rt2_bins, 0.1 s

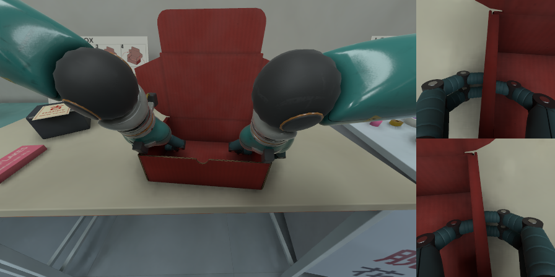R 461 -123 15, 56 -18 -81, -17 -98 10, 5, tips 0 -20 128, 12 2 130, -12 2 130. L 483 119 12, 56 2 -83, -5 -100 -5, 6, tips 0 16 128, 12 -7 130, -12 -7 131. Base. Head 0 35. Camera 193 0 245, 82 0 -57, 0 -100 0

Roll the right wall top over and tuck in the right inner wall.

0 128 128 127 128 128 128 255 128 127 128 128 128 128 128 129 129 128 128 128 128 128 128 255 128 128 128 128 128 128 128 128 128 128 128 128 128 128
